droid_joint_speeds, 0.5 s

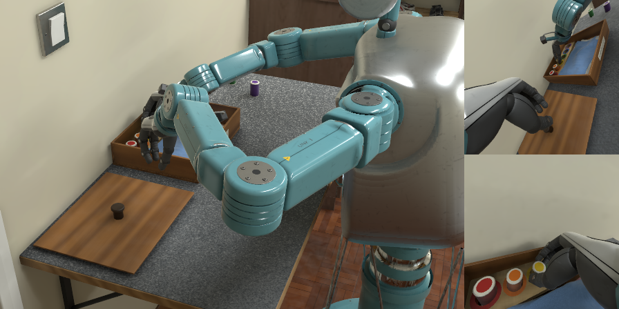R joints 87 8 -86 73 27 -79 126, 688 -11 54, 37 33 -87, 71 -71 3, 26, tips 15 25 125, 22 65 125, 4 66 126. L joints 101 74 -83 124 74 -56 23, 513 264 153, 10 0 -99, -85 51 -9, 18, tips 15 -31 124, 21 -64 125, 4 -64 125. Torso joints 201. Base. Camera -25 1221 845, 31 -79 -53, -93 -37 1

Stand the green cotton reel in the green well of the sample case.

[0.03, 0.01, 0.00, 0.02, 0.02, -0.02, -0.01, 0.71, 0.000, 0.003, 0.000, 0.000, 0.003, 0.000, 0.000, 0.002, 0.000, 0.00, 0.00, 0.00, 0.00, 0.00, 0.00, 0.00, 0.81, 0.000, 0.000, 0.000, 0.000, 0.000, 0.000, 0.000, 0.000, 0.000, 0.001, 0.000, 0.000, 0.000]
